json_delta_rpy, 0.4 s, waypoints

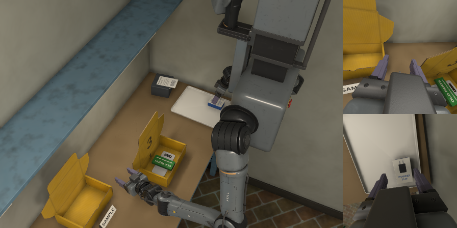R 289 -488 77, 26 -1 -97, -6 -100 0, 74. L 475 247 162, 89 -31 -34, -33 -94 0, 60. Base. Camera -88 1005 1603, 27 -61 -74, -91 -42 2

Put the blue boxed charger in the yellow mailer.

{"right": {"position": {"x": -1.8, "y": -7.9, "z": 0.1}, "rotation": {"roll": -0.1, "pitch": 0.0, "yaw": -0.1}}, "left": {"position": {"x": 0.7, "y": 0.2, "z": 0.6}, "rotation": {"roll": 0.6, "pitch": 0.2, "yaw": -0.1}}, "base": {"forward": 0.0, "left": 0.2, "turn_left": 0.0}}
